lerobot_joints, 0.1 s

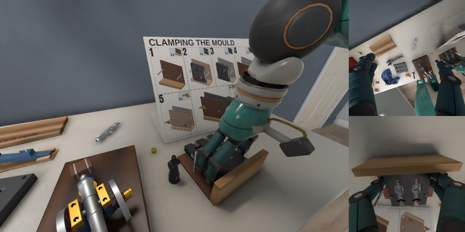R joints 78 47 -80 113 74 -75 -43, 392 -86 28, 7 6 -100, -58 81 1, 88, tips 0 -52 146, 12 54 147, -12 54 148. L joints 108 63 -69 65 -78 112 -61, 527 305 379, 0 0 -100, 0 -100 0, 126, tips 0 75 145, 12 -74 147, -12 -74 147. Torso joints 485. Base. Head 5 30. Camera 198 8 247, 86 8 -50, 9 -100 0
{"right_j1.pos": 77.8, "right_j2.pos": 47.4, "right_j3.pos": -80.0, "right_j4.pos": 112.8, "right_j5.pos": 73.6, "right_j6.pos": -75.3, "right_j7.pos": -42.6, "right_grip.pos": 70, "right_thumb_x.pos": 0.0, "right_thumb_y.pos": -51.6, "right_thumb_z.pos": 145.9, "right_index_x.pos": 11.5, "right_index_y.pos": 53.6, "right_index_z.pos": 147.1, "right_middle_x.pos": -11.5, "right_middle_y.pos": 53.8, "right_middle_z.pos": 147.5, "left_j1.pos": 108.1, "left_j2.pos": 62.8, "left_j3.pos": -69.4, "left_j4.pos": 64.8, "left_j5.pos": -78.3, "left_j6.pos": 111.7, "left_j7.pos": -61.4, "left_grip.pos": 100, "left_thumb_x.pos": 0.0, "left_thumb_y.pos": 75.1, "left_thumb_z.pos": 145.4, "left_index_x.pos": 11.5, "left_index_y.pos": -74.1, "left_index_z.pos": 146.5, "left_middle_x.pos": -11.5, "left_middle_y.pos": -74.1, "left_middle_z.pos": 146.5, "t1.pos": 485.4, "forward.pos": 0.0, "left.pos": 0.0, "turn_left.pos": 0.0, "pan.pos": 5.0, "tilt.pos": 29.9}

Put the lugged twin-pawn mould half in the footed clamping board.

{"right_j1.pos": 77.7, "right_j2.pos": 47.8, "right_j3.pos": -79.9, "right_j4.pos": 113.2, "right_j5.pos": 73.5, "right_j6.pos": -75.3, "right_j7.pos": -42.5, "right_grip.pos": 63, "right_thumb_x.pos": 0.0, "right_thumb_y.pos": -49.6, "right_thumb_z.pos": 145.9, "right_index_x.pos": 11.5, "right_index_y.pos": 52.1, "right_index_z.pos": 147.1, "right_middle_x.pos": -11.5, "right_middle_y.pos": 52.3, "right_middle_z.pos": 147.5, "left_j1.pos": 108.1, "left_j2.pos": 62.8, "left_j3.pos": -69.5, "left_j4.pos": 64.8, "left_j5.pos": -78.3, "left_j6.pos": 111.6, "left_j7.pos": -61.3, "left_grip.pos": 100, "left_thumb_x.pos": 0.0, "left_thumb_y.pos": 75.1, "left_thumb_z.pos": 145.4, "left_index_x.pos": 11.5, "left_index_y.pos": -74.1, "left_index_z.pos": 146.5, "left_middle_x.pos": -11.5, "left_middle_y.pos": -74.1, "left_middle_z.pos": 146.5, "t1.pos": 485.4, "forward.pos": 0.0, "left.pos": 0.0, "turn_left.pos": 0.0, "pan.pos": 5.0, "tilt.pos": 29.9}
